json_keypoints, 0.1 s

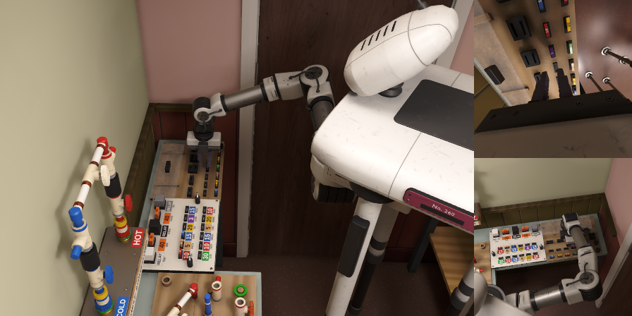R 741 -99 63, 0 1 -100, -83 -55 -1, 18. Base. Camera -33 845 1156, 42 -62 -66, -82 -57 1
{"arm": {"points": [741.1, -100.2, 182.7, 757.0, -88.6, 62.8, 725.1, -109.6, 62.6]}, "base": [0.0, 0.0, 0.000]}

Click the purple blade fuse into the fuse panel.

{"arm": {"points": [753.1, -124.7, 169.7, 769.4, -113.5, 49.8, 737.5, -134.5, 49.6]}, "base": [0.0, 0.1, 0.000]}
